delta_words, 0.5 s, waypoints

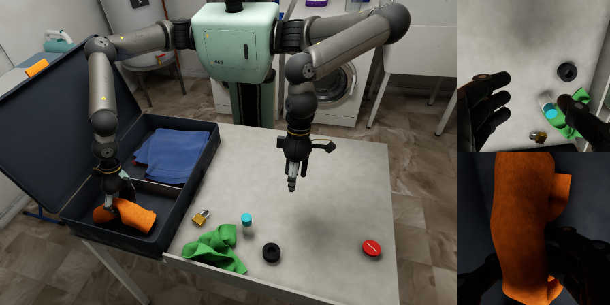R -450 775 563, -9 97 -24, 31 25 92, 27, tips 0 -28 144, 23 17 147, 0 17 146, -23 17 146. L 120 645 530, -5 98 -19, -31 -19 -93, 52, tips 0 36 145, 23 -34 146, 0 -34 146, -23 -34 146. Base. Camera 853, -7 70 71, 99 10 0

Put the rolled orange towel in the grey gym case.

R left 9 down 32 near 24 tipaway 0 close 1t500500500i500499499m500499499r500500500 L right 0t500500500i500500500m500500500r500499500 B500500500
